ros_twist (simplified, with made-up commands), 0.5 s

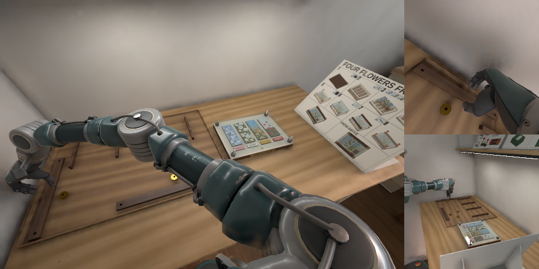R 639 222 52, -1 -1 -100, 33 95 -1, 39, tips 15 20 124, 23 74 125, 6 74 125, -10 40 66, -21 39 60. Base. Head -38 46. Camera 118 -50 558, 54 -43 -72, -61 -79 0

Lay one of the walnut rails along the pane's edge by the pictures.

twist: {linear: {x: -0.002, y: -0.002, z: -0.002}, angular: {x: 0.00, y: 0.00, z: 0.00}}
gripper: {position: 0.039}
thumb: {thumb_x: 0.000, thumb_y: 0.000, thumb_z: 0.000}
index: {index_x: 0.000, index_y: 0.000, index_z: 0.000}
middle: {middle_x: 0.000, middle_y: 0.000, middle_z: 0.000}
ring: {ring_x: 0.000, ring_y: 0.000, ring_z: 0.000}
little: {little_x: 0.000, little_y: 0.000, little_z: 0.000}
cmd_vel: {linear: {x: 0.000, y: 0.000}, angular: {z: 0.000}}
head: {pan: 0.00, tilt: 0.00}
